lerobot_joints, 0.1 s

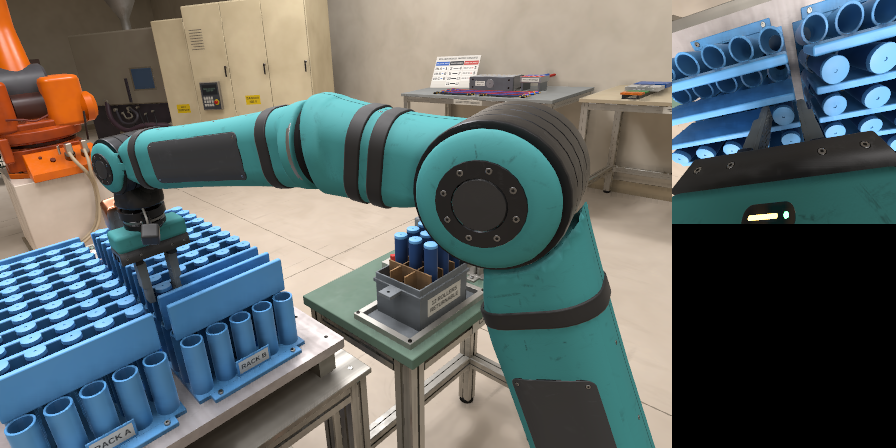R joints 8 14 83 0 83 15, 798 -102 161, 0 0 -100, 39 92 0, 36. Camera 211 358 536, 43 -82 -38, -90 -44 -8
{"j1.pos": 7.9, "j2.pos": 14.4, "j3.pos": 83.0, "j4.pos": -0.2, "j5.pos": 82.5, "j6.pos": 15.2, "grip.pos": 32}

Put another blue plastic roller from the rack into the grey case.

{"j1.pos": 7.9, "j2.pos": 14.4, "j3.pos": 83.0, "j4.pos": -0.2, "j5.pos": 82.6, "j6.pos": 15.1, "grip.pos": 0}
